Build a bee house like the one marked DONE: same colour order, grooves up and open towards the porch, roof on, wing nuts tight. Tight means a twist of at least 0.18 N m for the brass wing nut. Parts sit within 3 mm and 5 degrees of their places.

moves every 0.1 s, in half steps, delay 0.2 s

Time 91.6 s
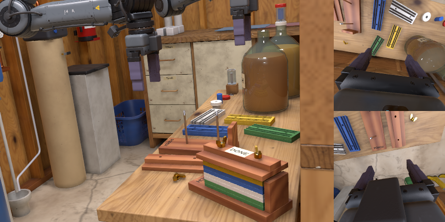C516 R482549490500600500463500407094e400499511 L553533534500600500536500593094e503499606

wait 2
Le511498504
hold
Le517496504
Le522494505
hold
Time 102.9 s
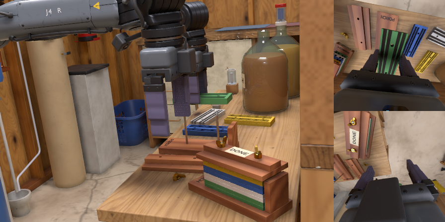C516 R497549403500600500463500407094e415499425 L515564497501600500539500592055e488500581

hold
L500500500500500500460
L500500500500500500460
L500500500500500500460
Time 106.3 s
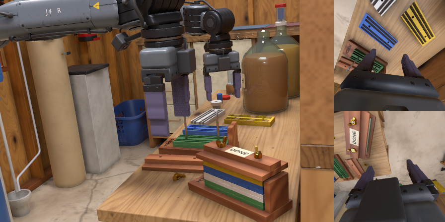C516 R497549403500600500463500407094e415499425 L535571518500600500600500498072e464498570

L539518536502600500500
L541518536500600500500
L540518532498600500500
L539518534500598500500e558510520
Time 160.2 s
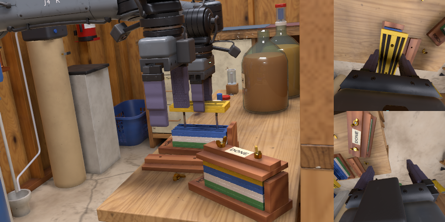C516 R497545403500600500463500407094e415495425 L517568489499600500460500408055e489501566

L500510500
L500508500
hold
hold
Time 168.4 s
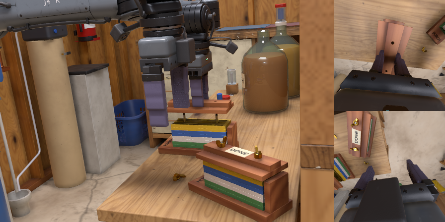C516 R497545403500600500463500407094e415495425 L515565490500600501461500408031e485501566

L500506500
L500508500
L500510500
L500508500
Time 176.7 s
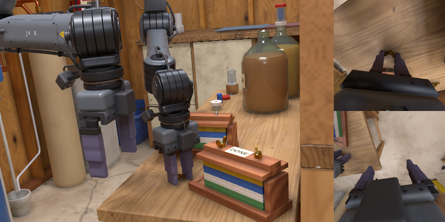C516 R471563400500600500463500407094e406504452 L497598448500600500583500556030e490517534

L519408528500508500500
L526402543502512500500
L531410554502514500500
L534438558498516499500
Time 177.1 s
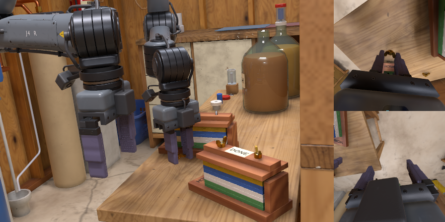C516 R471563400500600500463500407094e406504452 L499586450500600499584500554030e494518541

L536468557493516496500
L538490551473516488500
L540498542450514479500
L535496537439512475500e488458651
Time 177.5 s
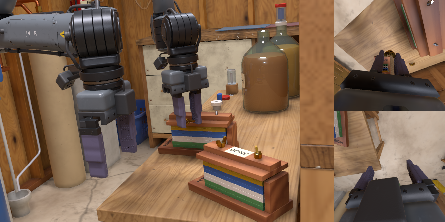C516 R471563400500600500463500407094e406504452 L507569464502600497590500543030e498518555

L531492528433512475500e492446643
L530490522431510475500
L526488523431510477500
L524486525431510479500
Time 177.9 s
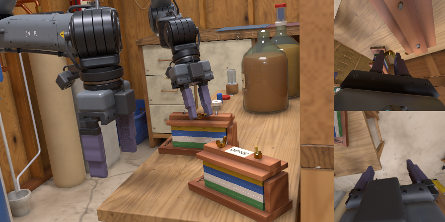C516 R471563400500600500463500407094e406504452 L515568471516588455594501534030e495509585

L523486528430510481500
L521486530428510482500
L522484534428510484500
L522490534437510486500
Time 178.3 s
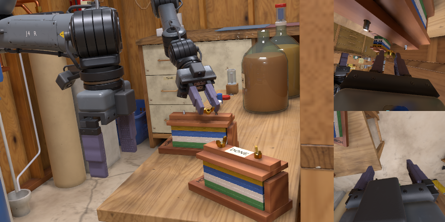C516 R471563400500600500463500407094e406504452 L520565476522557421596501527030e499498603

L516504527450508489500
L510510516468504493500
L503506505485502497500
L500502502
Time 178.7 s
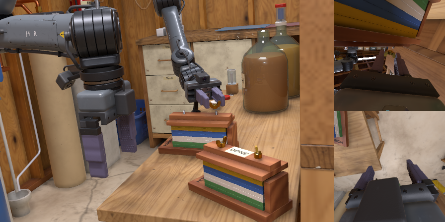C516 R471563400500600500463500407094e406504451 L524563484519506402598501519030e500498602

hold
hold
hold
hold
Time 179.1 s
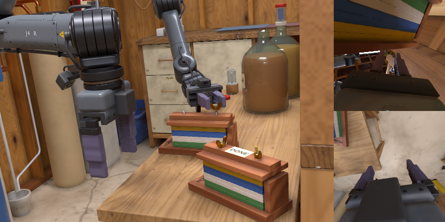C516 R471563400500600500463500407094e406504451 L525564484518499402598501518030e500500600

hold
L500502500
hold
L502504500498500500500
L502508500
L500510500
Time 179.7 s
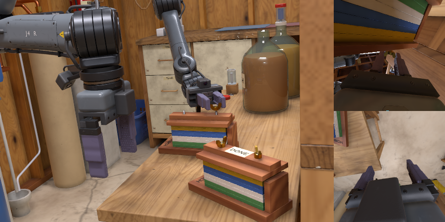C516 R471563400500600500463500407094e406504451 L525564484518499402598501518030e500500600

L498508500
hold
L500502498
hold
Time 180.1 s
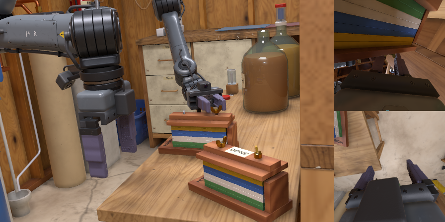C516 R471563400500600500463500407094e406504452 L525566485518498402598501518030e500501599

hold
L500500500500500500516
hold
hold
hold
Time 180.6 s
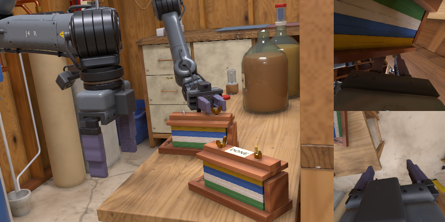C516 R471563400500600500463500407094e406504451 L525566485518498402598502518030e500501599

hold
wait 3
L500486500
L500472498502502500500
L501458494515512501500
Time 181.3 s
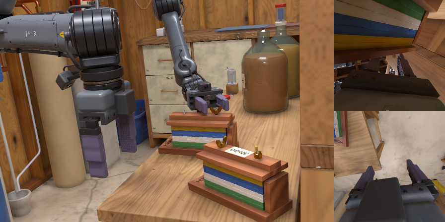C516 R471563400500600500463500407094e406504451 L525566485518498402598502518046e500501599

L501452487529526502500
L504468481549546501500
L501492477567562497500
L501506479573568485500
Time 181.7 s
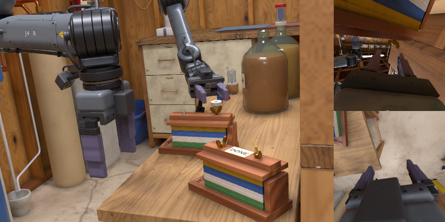C516 R471563400500600500463500407094e406504452 L525558483508510401600501508046e507495606

L503514485573570477500
L507518488570570467500
L516516488568572458500
L524512488564574446500e616498309
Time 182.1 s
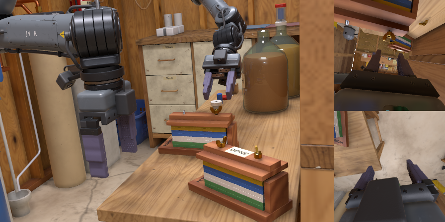C516 R471563400500600500463500407094e406504451 L525558479472553420594500467046e533490599

L531508485557578438500
L534504480543578437500e577458300
L533500472528578444500e565430327
L531502472515578460500e552412363
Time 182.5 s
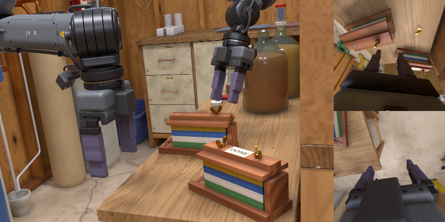C516 R471563400500600500463500407094e406504452 L528561477469592474563499422046e556490562

L528508469506578480500e539412403
L523524468503576493500e518446436
L519546467500576498500e498484455
L515566468498574500500
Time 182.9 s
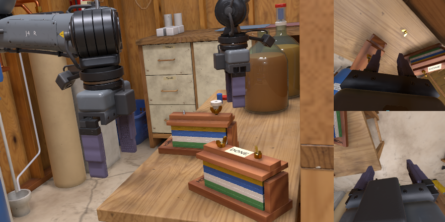C516 R471563400500600500463500407094e406504452 L536562470499600500500500400046e568473532

L516578470498570500500
L513570476500554500500
L509548484500536500500
L504524491498520500500
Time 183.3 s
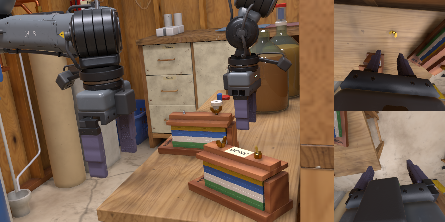C516 R471563400500600500463500407094e405504451 L540576463500600500446500416046e566472523

hold
hold
hold
L500500498500496500500
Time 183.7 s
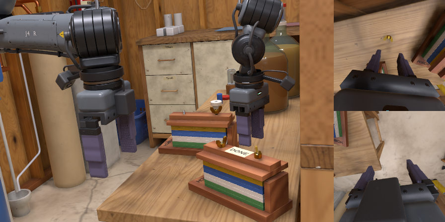C516 R471563400500600500463500407094e406504451 L541583461500600500432500427046e564474519

L500500500500484500500
L502500500500466500500
L505500497500438500500
L509500494500414500500
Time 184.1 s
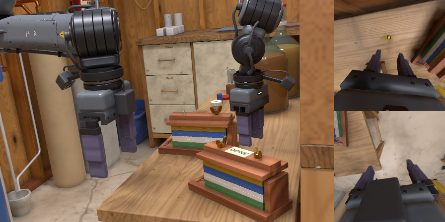C516 R471563400500600500463500407094e406504451 L541583460500600500436500423046e563474520

L511502495500400500500
L511502495500396500500
L509500496500394500500
L509500496500398500484e484522510
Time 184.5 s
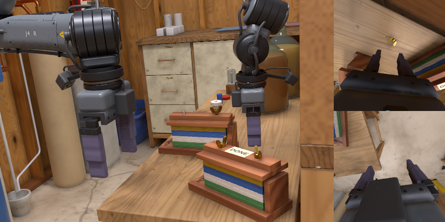C516 R471563400500600500463500407094e406504451 L543583459500600500492500400046e561480523

L511500495500416500500
L513500493500440500500
L511500493500468500500
L509498494500490500500
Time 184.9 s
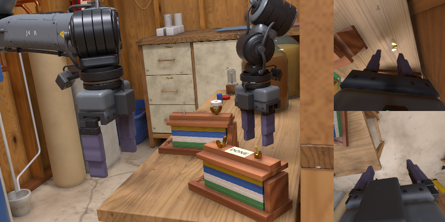C516 R471563400500600500463500407094e406504452 L545583458500600500561500421046e558485526

L509500496
L509500496
L513500495
L515502494
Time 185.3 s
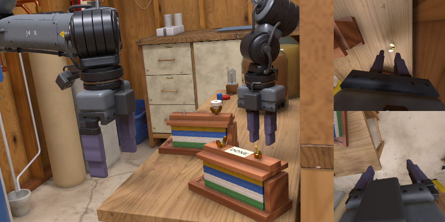C516 R471563400500600500463500407094e406504452 L547583457500600500572500431030e557486525

L516514496
L516528498
L516536500
L507498496500500500500
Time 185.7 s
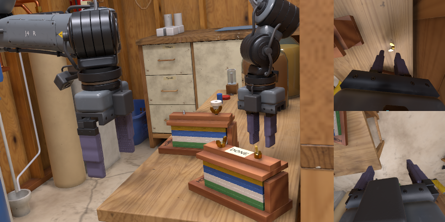C516 R470563400500600500463500407094e406504452 L547584457499600500572500430030e556486524

hold
L509486494
hold
hold
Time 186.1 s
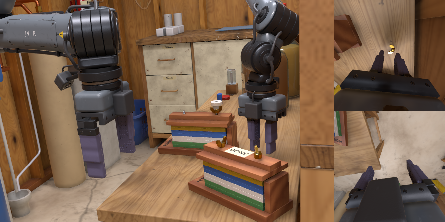C516 R470563400500600500463500407094e406504452 L547588457499600500572501430030e555487524

L505498497500500500500
L500498498
L494498501
L486498503
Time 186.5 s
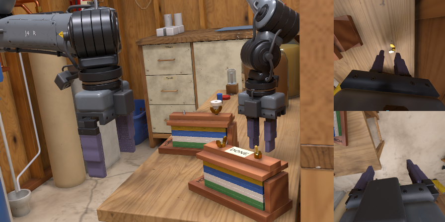C516 R470563400500600500463500407094e406504452 L546587457499600500571501430030e555487524

L487502505
hold
hold
hold
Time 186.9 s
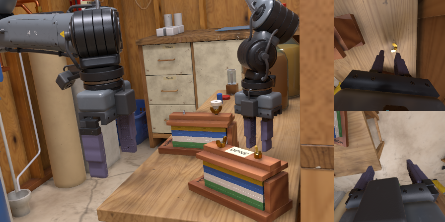C516 R471563400500600500463500407094e406504452 L545586457499600500572501430030e555488525

L500502500500500498500
L506506499494498493500
L510512498489494488500
L518532500491496488500
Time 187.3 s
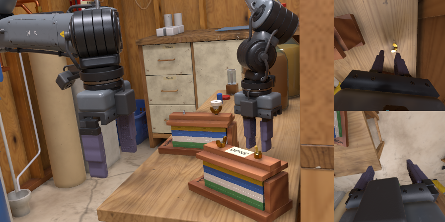C516 R471563400500600500463500407094e406504452 L545587457499600500572500430030e555488525

L520548497494498491500
L513538495
L505520497
L502510500
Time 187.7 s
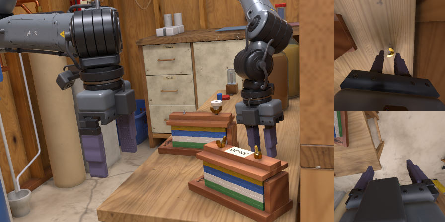C516 R471563400500600500463500407094e406504452 L548592457507600494573491432030e554490528

L500506502500500500470
L500504500
L500504500
hold
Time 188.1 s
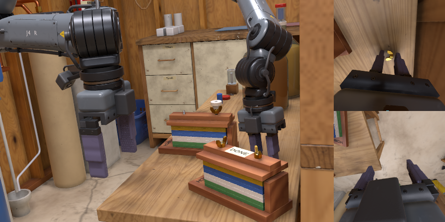C516 R471563400500600500463500407094e406504452 L549596457508599494573490433030e553491527

hold
hold
L500502500
hold
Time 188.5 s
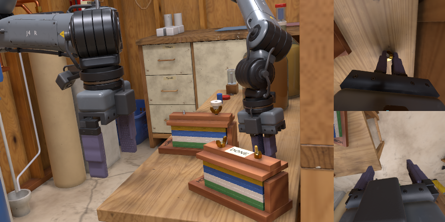C516 R471563400500600500463500407094e406504452 L549597457508599493573490433017e553491527

hold
L499484504500496500500
L499464515500488500500
L500448543500464502500
L496442573501440504500
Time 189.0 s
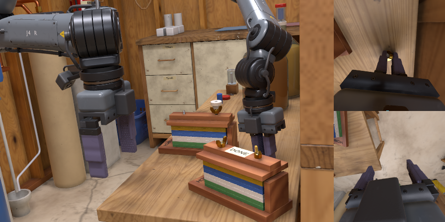C516 R471563400500600500463500407094e406504452 L549595457508599493574490433017e553491528

L495462602503420505500e503512592
L496486616504406507500e490514601
L493500621502400508500e478516610
L493510621500398508500e471512615
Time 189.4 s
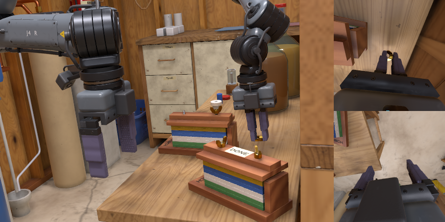C516 R471563400500600500463500407094e406504452 L548585468508600496592491461017e555492544

L492534617499402506500e462508613
L494554608497410505500e456504603
L494550579497432503500e462500576
L497534550499456502500
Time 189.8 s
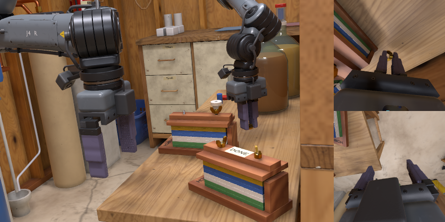C516 R471563400500600500463500407094e406504452 L547588498502600501590498544017e549495568

L501518522498480500500
L499510506500494500525
L498506500
L500504498
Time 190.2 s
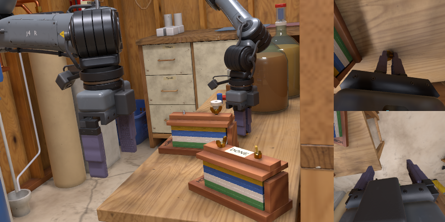C516 R471563400500600500463500407094e406504452 L546596510500600500568500574017e543495580

hold
L500502500
hold
hold
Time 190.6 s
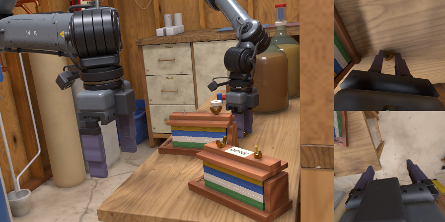C516 R471563400500600500463500407094e406504452 L546597511500600500567500574034e543495580

hold
hold
L500482500500502500500
L500462500500506500500
L502442500500526500500
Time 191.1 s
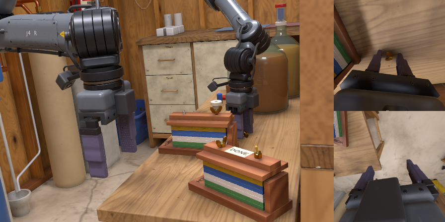C516 R471563400500600500463500407094e406504452 L546597511500600500568500574042e543495580

L500434498500550500504
L498454499500576500500
L498480499500596502500
L497494497500606502500e530478487
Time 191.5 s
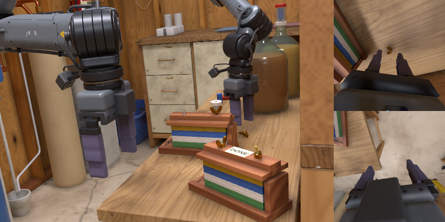C516 R471563400500600500463500407094e406504452 L546585510500600500581500558042e546491582

L497498495500606500500
L497500497500602500500
L496500499500596500500
L498500499500572500500
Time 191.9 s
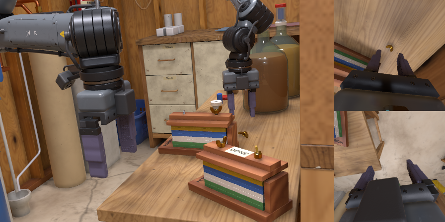C516 R471563400500600500463500407094e406504452 L545583510500600500599500485046e552487580

L500500498500546500500
L500500498500524500500
hold
hold
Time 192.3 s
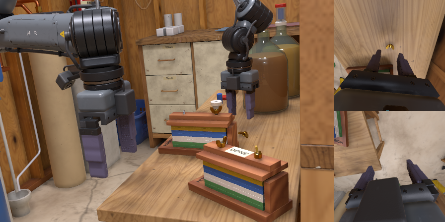C516 R471563400500600500463500407094e406504452 L545583509500600500576500435046e555485578

L500516498500502500500
L499534496
L499554496500502500500
L500564500
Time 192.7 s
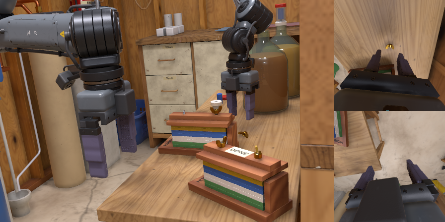C516 R471563400500600500463500407094e406504452 L545584509500600500573500431046e555485577

L498550500e495512487
L500526500
L502510500
L500506500
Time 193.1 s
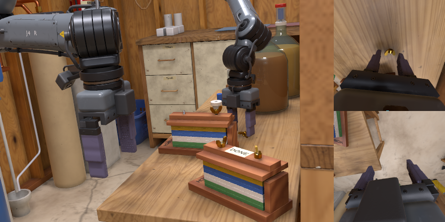C516 R471563400500600500463500407094e406504452 L544596509500600500572501431046e553489574

L500506500
L500506500
hold
hold
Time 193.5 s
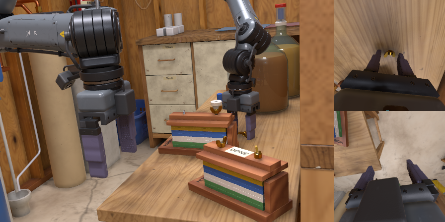C516 R471563400500600500463500407094e406504452 L545598509500600500572500431046e553489574

L499500502
L499498502500500500460
L500498500500500500460
L502498500500500500460
hold
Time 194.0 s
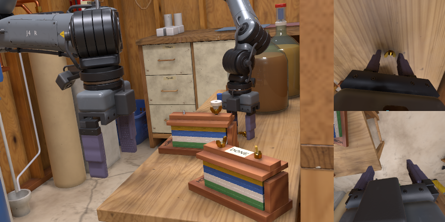C516 R471563400500600500463500407094e406504452 L545598509500600500572500431046e553489574

L500500500500500500465
hold
hold
hold
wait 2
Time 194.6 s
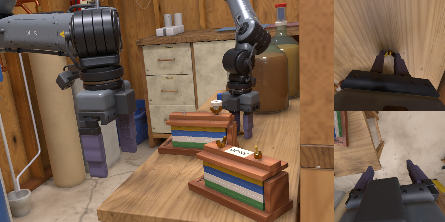C516 R471563400500600500463500407094e406504452 L545598509500600500572500431029e553489574

hold
L498486500
L493466497495496503500
L477436491483486514500
L456412486469476526500
L433402478451464536500
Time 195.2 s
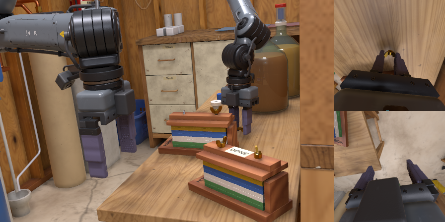C516 R471563400500600500463500407094e406504452 L543592508498600496574499433029e553488576

L419402469434454542500
L416422466421450539500
L422446463415450532500
L430464465415452522500
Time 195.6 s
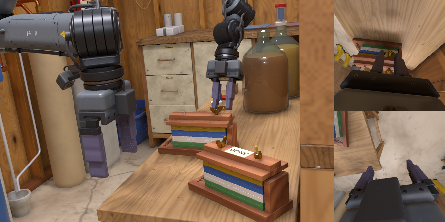C516 R471563400500600500463500407094e406504452 L528571502479586454591500458029e546478598

L436476472417450513500e417538521
L440482479417450505500
L441484485421454498500
L451496493441464495500
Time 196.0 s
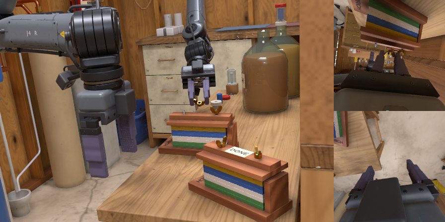C516 R471563400500600500463500407094e406504452 L515565496491546412599500489029e528479611

L469510497462476494500
L485512499481488496500
hold
hold
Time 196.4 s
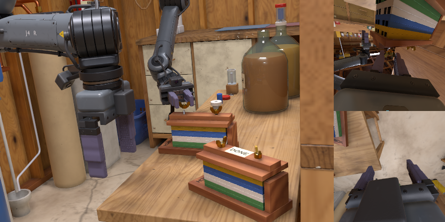C516 R471563400500600500463500407094e406504452 L504564494517501402598499517029e507496604

hold
hold
hold
hold
